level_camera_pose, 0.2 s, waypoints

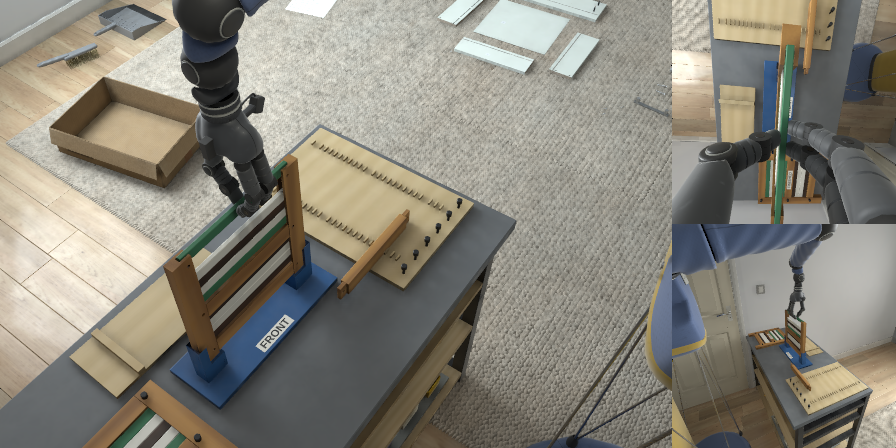R -171 829 761, 5 100 -5, 80 -6 -59, 3, tips 0 -14 176, 15 12 177, -15 11 178. Base. Camera 1189, -2 76 65, 100 2 0
R457707440505600495580494441003t500500500i500500500m500500500 B500500500

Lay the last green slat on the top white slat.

R457711440505600495580494441000t500522489i500483492m500482491
